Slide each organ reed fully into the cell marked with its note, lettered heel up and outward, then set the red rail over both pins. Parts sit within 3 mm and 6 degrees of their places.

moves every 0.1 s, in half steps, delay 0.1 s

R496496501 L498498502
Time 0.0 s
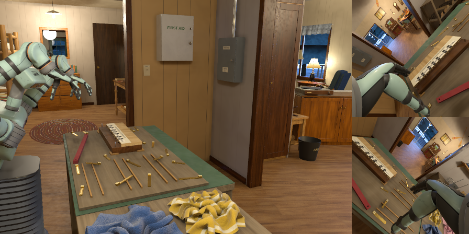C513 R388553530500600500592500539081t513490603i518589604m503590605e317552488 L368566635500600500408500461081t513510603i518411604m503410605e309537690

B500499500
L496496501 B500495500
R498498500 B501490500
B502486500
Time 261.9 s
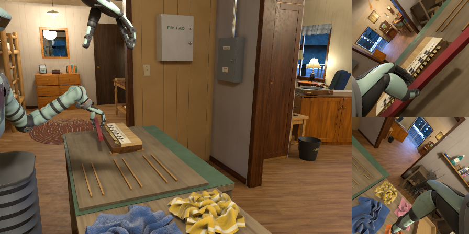C513 R462503415500600500591500541081t513490603i518589604m503590605e386490367 L399604613500600499406499466015t512475604i517448606m503447605e314594583

L540510543502490498500
L519512521502494498500
L507508507
hold
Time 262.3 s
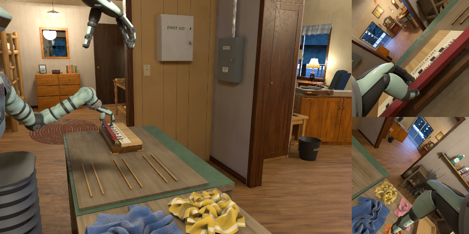C513 R462503415500600500591500541081t513490603i518589604m503590605e386490367 L407607622500600500408500460015t512475604i517448606m503447605e325593585

hold
hold
L498498500
L498502500
L498506498498498500500
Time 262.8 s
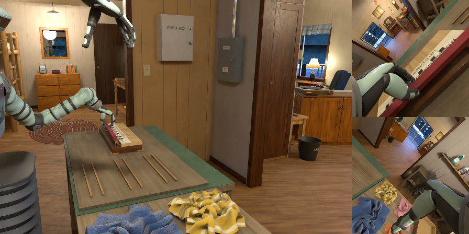C513 R462503415500600500591500541081t513490603i518589604m503590605e386490367 L407608622500600500408500460015t512475604i517448606m503447605e325593584

L498508498
L498508498
L498506498
L498502500
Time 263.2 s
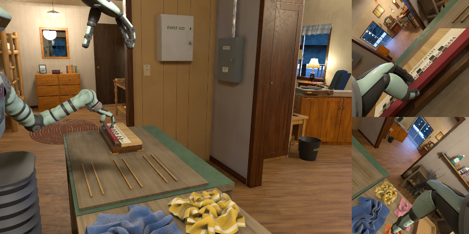C513 R462503415500600500591500541081t513490603i518589604m503590605e386490367 L407610622500600499409500459015t512475604i517448606m503447605e325594584

L498500500
L498502500
L498504500
L498504500
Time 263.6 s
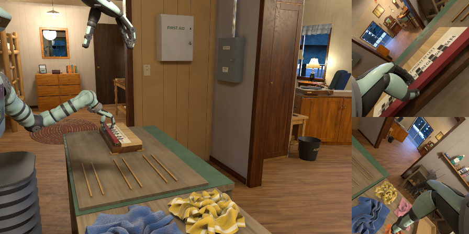C513 R462503415500600500591500541081t513490603i518589604m503590605e386490367 L407611622500600499409500459015t512475604i517448606m503447605e325594583

L500506498
L498506498
L498506500
L498506500
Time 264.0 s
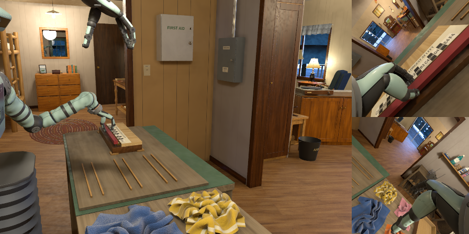C513 R462503415500600500591500541081t513490603i518589604m503590605e386490367 L407613622500600499409500459015t512475604i517448606m503447605e325595583

L498506500
L498506500
L498506500
L498506498
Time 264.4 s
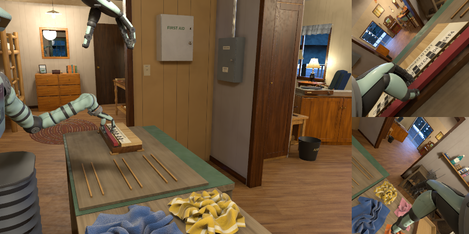C513 R462503415500600500591500541081t513490603i518589604m503590605e386490367 L407615622500600499409500459015t512475604i517448606m503447605e324595582

L498504498
hold
hold
L498500500t501488496i500509497m500504498
Lt500496499i500503499m500501499
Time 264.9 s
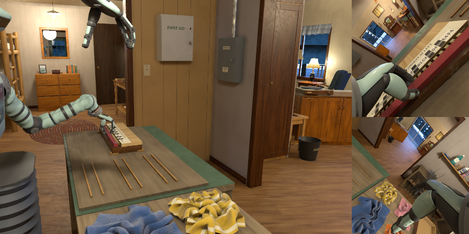C513 R462503415500600500591500541081t513490603i518589604m503590605e386490367 L407616622500600499409500459015t512475604i517448606m503447605e324596582

Lt500501500i500499500m500499500
Lt500501500i500498500m500498500
Lt500501500i500497500m500498500
Lt500502500i500497500m500497500
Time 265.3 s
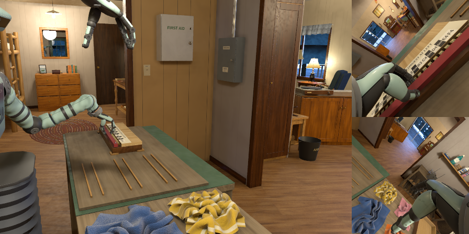C513 R462503415500600500591500541081t513490603i518589604m503590605e386490367 L407616622501600499409500459018t512477605i517447606m503446605e324596582

Lt500503500i500495500m500496500
hold
Lt500501500i499495501
Lm500497501
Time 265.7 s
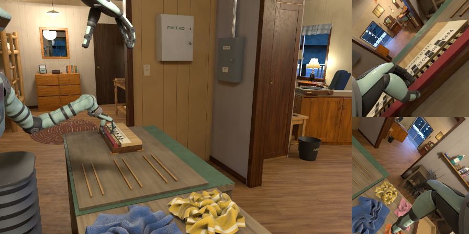C513 R462503415500600500591500541081t513490603i518589604m503590605e386490367 L407616622500600499409500459023t512480605i517444605m503444605e324596582

Lm500497501
Li500497500m500497501
L498500500m500497501
L498498500
L498496500m500497501
L498486498i500501500
L497474495i500502500
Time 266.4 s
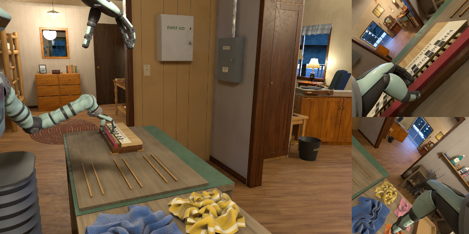C513 R462503415500600500591500541081t513490603i518589604m503590605e386490367 L407615621500600499409500459027t512480605i517440606m503440606e324596582

L493458491i501501500m500500499
L491444482i501501500m500502499
L488434476e500488512
L486432474e502486512
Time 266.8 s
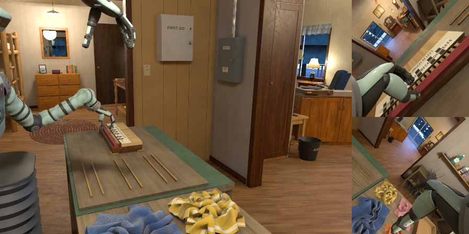C513 R462503415500600500591500541081t513490603i518589604m503590605e386490367 L406607619500600500409500459026t512480605i517441606m503441605e323594584

L488440476t501500500
L491456482
L493476491
hold
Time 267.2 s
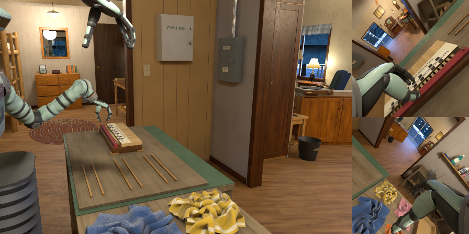C513 R462503415500600500591500541081t513490603i518589604m503590605e386490367 L404596614501600500409500459025t513480605i518442606m503442605e323590587

hold
hold
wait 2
L498498500502498500500
hold
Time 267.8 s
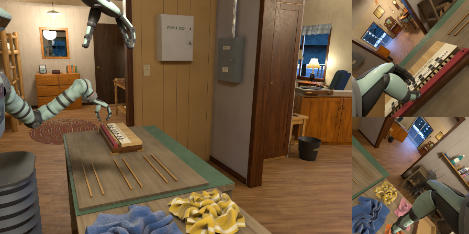C513 R462503415500600500591500541081t513490603i518589604m503590605e386490367 L404595614500600500409500459025t513480605i518442606m503442605e323590587

L498498498500500500500
hold
hold
L498496500
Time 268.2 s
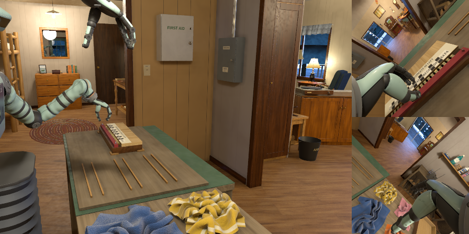C513 R462503415500600500591500541081t513490603i518589604m503590605e386490367 L404595614500600500409500459025t513480605i518442606m503442605e323590587

hold
hold
hold
hold
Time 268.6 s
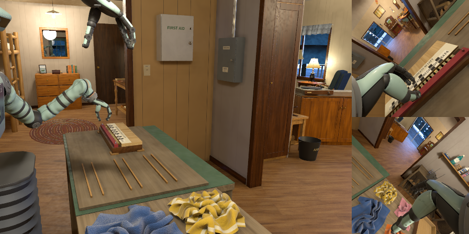C513 R462503415500600500591500541081t513490603i518589604m503590605e386490367 L404595614500600500409500459025t513480605i518442606m503442605e323590587

done
